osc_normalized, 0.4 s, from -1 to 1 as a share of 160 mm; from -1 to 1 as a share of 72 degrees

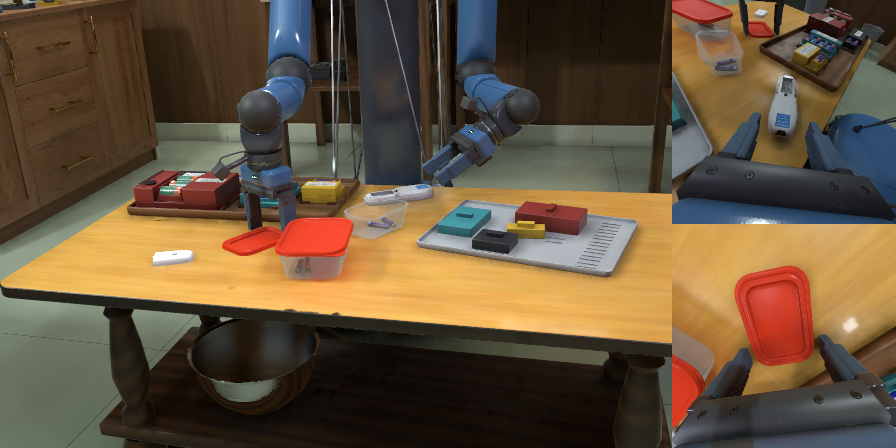R 602 -252 16, 0 0 -100, -71 -70 0, 94. L 405 75 48, 22 -82 -53, -97 -26 0, 64. Base. Camera 1871 -58 505, -93 -5 -36, -3 100 -6

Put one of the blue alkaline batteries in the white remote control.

[-0.003, 0.038, 0.353, 0.000, -0.002, -0.031, -0.14, 0.052, -0.180, -0.117, 0.000, 0.000, 0.000, -0.35, 0.000, 0.000, 0.000]
